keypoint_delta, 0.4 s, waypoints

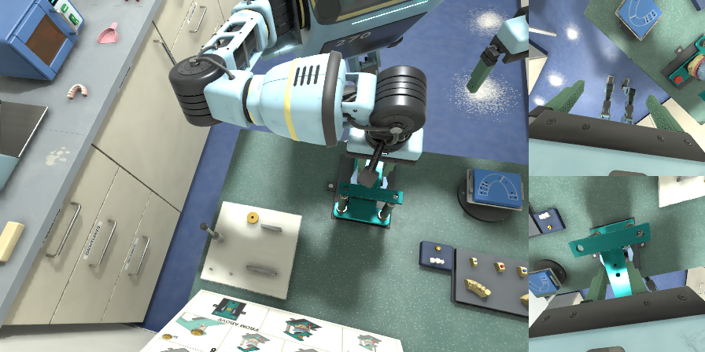R 123 582 265, 0 100 0, -97 0 24, 33. L 365 519 405, 0 100 0, -97 0 -24, 110. Base. Camera 733, -14 90 41, 99 15 0

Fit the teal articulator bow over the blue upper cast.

R499505501493499499509500495 L500500500
